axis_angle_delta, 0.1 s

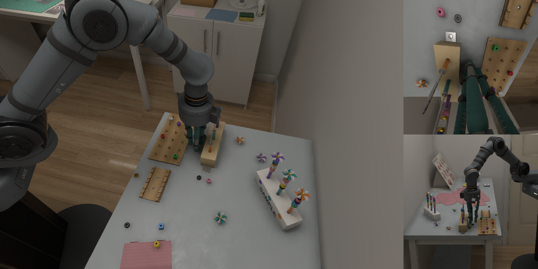R 605 89 31, -1 0 -100, -90 -43 1, 24. Base. Camera 536 -385 647, 12 63 -77, 99 -17 1

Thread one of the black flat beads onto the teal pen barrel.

position: 0.1 0.3 -1.3
